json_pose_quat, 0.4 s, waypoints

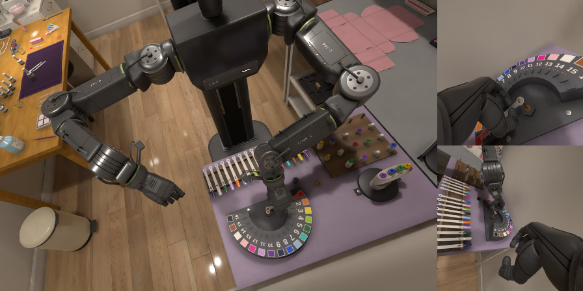R 425 -294 214, 0 0 -100, 67 74 0, 10, tips 15 23 91, 15 56 91, 5 37 62, -8 34 55, -18 32 50. L 527 -28 49, 0 -14 -99, -99 -14 2, 0, tips 15 -29 90, 15 -47 92, 6 -37 59, -8 -35 52, -18 -33 47. Base. Camera 684 -107 809, -51 -2 -86, 30 93 -20
{"right": {"position": [0.425, -0.294, 0.214], "rotation": [0.000, -0.361, -0.933, 0.001], "gripper": 0.010, "thumb": [0.015, 0.023, 0.091], "index": [0.015, 0.056, 0.091], "middle": [0.005, 0.037, 0.062], "ring": [-0.008, 0.034, 0.055], "little": [-0.018, 0.032, 0.050]}, "left": {"position": [0.527, -0.028, 0.049], "rotation": [0.054, 0.755, -0.652, 0.048], "gripper": 0.000, "thumb": [0.015, -0.029, 0.090], "index": [0.015, -0.047, 0.092], "middle": [0.006, -0.037, 0.059], "ring": [-0.008, -0.035, 0.052], "little": [-0.018, -0.033, 0.047]}, "base": [0.000, 0.000, 0.000]}

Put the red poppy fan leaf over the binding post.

{"right": {"position": [0.425, -0.293, 0.214], "rotation": [-0.002, -0.361, -0.932, -0.001]}, "left": {"position": [0.527, -0.028, 0.023], "rotation": [0.056, 0.760, -0.646, 0.047], "thumb": [0.014, -0.032, 0.089], "index": [0.015, -0.044, 0.090], "middle": [0.005, -0.037, 0.059]}, "base": [0.000, -0.001, 0.000]}
